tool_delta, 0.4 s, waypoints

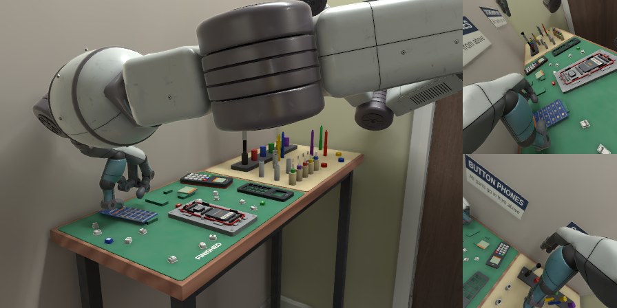R 79 88 1081, 0 100 0, -87 0 49, 119, tips 21 -14 152, 30 130 154, 6 130 155. L -224 314 790, 1 100 1, -44 1 -90, 29, tips 24 -24 134, 25 -93 135, 9 -55 93. Camera 1146, 0 25 97, 100 1 0

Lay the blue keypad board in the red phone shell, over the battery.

R500500500 L495505523498500500501t500500500m500500501
